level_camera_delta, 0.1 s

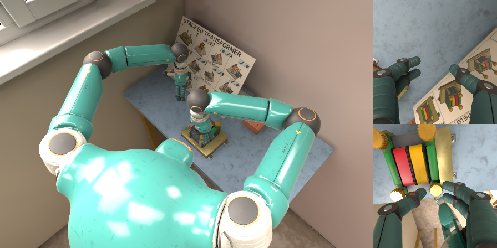R 15 805 459, 4 100 4, 61 0 -79, 27, tips 0 -23 146, 12 21 147, -12 20 147. L -61 839 709, 0 100 0, 20 0 98, 49, tips 0 34 146, 12 -32 147, -12 -32 147. Base. Camera 916, -5 84 54, 100 6 0

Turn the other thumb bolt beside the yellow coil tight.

R500500500500498500498t500502500i500500499m500500500 L500501500500500500500t500500500i500500500m500499500 B500500500
